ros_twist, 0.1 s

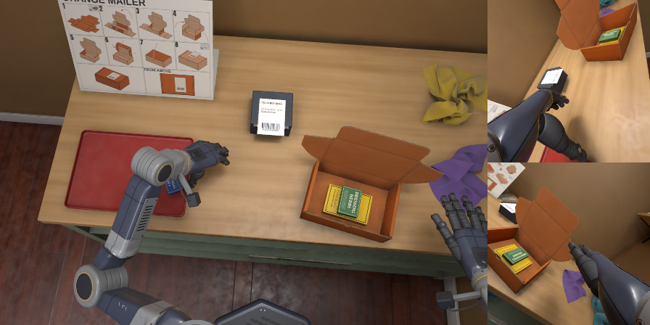R 481 -203 1067, 25 9 -97, 91 32 26, 28, tips 55 104 75, 27 143 97, 5 150 106, -18 144 97, -40 123 85. L 467 371 968, 0 0 -100, -86 51 0, 96, tips 15 9 124, 21 -102 125, 4 -102 126, -13 -103 122, -28 -101 104. Base. Camera 191 168 1941, 32 12 -94, 37 -93 1

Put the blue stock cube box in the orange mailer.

right_twist: {linear: {x: 0.000, y: 0.000, z: 0.000}, angular: {x: 0.00, y: 0.00, z: 0.00}}
right_gripper: {position: 0.028}
right_thumb: {thumb_x: 0.000, thumb_y: 0.000, thumb_z: 0.000}
right_index: {index_x: 0.000, index_y: 0.000, index_z: 0.000}
right_middle: {middle_x: 0.000, middle_y: 0.000, middle_z: 0.000}
right_ring: {ring_x: 0.000, ring_y: 0.000, ring_z: 0.000}
right_little: {little_x: 0.000, little_y: 0.000, little_z: 0.000}
left_twist: {linear: {x: -0.057, y: 0.230, z: -0.017}, angular: {x: -0.01, y: -0.05, z: -0.62}}
left_gripper: {position: 0.096}
left_thumb: {thumb_x: 0.000, thumb_y: 0.000, thumb_z: 0.000}
left_index: {index_x: 0.000, index_y: 0.000, index_z: 0.000}
left_middle: {middle_x: 0.000, middle_y: 0.000, middle_z: 0.000}
left_ring: {ring_x: 0.000, ring_y: 0.000, ring_z: 0.000}
left_little: {little_x: 0.000, little_y: 0.000, little_z: 0.000}
cmd_vel: {linear: {x: 0.000, y: 0.000}, angular: {z: 0.00}}
